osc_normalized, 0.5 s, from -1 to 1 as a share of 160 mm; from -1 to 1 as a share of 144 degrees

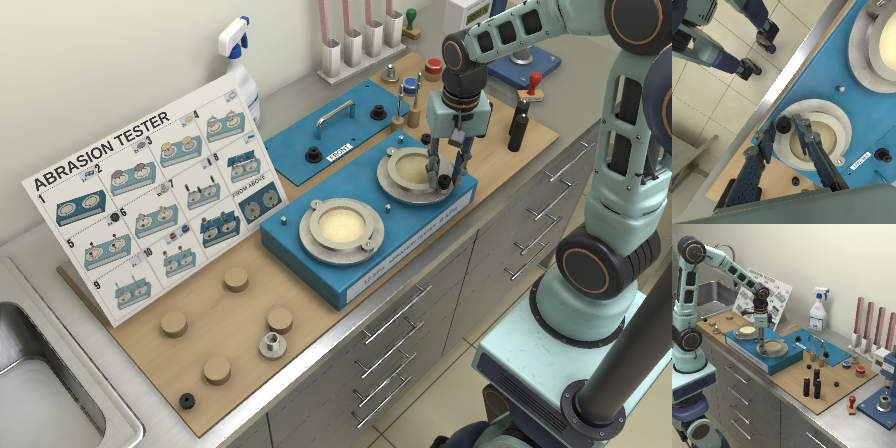R 366 -78 143, -1 0 -100, 61 79 0, 33. Base. Camera -91 670 1002, 46 -46 -76, -70 -72 1

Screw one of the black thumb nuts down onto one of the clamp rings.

[-0.001, 0.002, 0.001, 0.000, 0.000, 0.108, 0.52, 0.000, 0.000, 0.000]
